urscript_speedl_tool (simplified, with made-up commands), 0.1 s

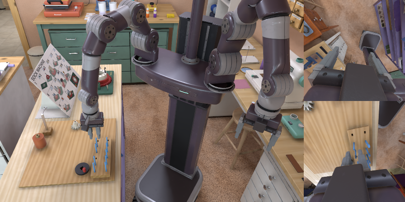R -241 804 756, 0 100 0, 99 0 10, 24. L 359 584 544, 0 100 0, -85 0 53, 94. Base. Camera 1738, 2 62 79, 100 -3 0

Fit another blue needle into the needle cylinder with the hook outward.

right: speedl(in_tool([0.000, 0.001, 0.044, 0.00, 0.00, 0.00]), a=5)
right: rq_move(189)
left: speedl(in_tool([0.000, 0.000, 0.000, 0.00, 0.00, 0.00]), a=5)
left: rq_move(0)
set_base([0.000, 0.000, 0.00])
